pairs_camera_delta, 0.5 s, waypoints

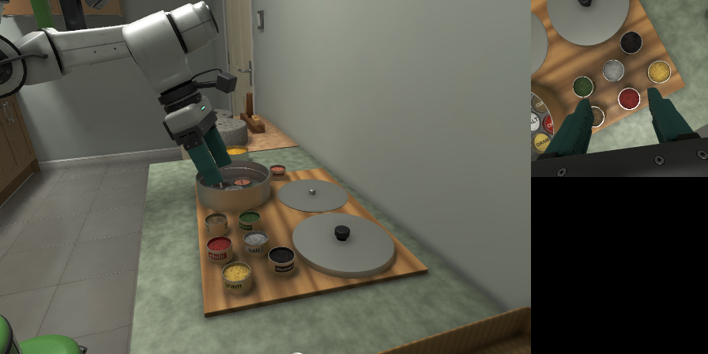R -86 -16 569, 39 84 37, -10 44 -89, 66. Base. Camera 429, -2 -91 -41

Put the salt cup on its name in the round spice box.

position x=+68 y=+104 z=+63 rotation rx=-3.2 ry=+6.6 rz=-11.6 | base forward=+0 left=+0 turn_left=+0.0
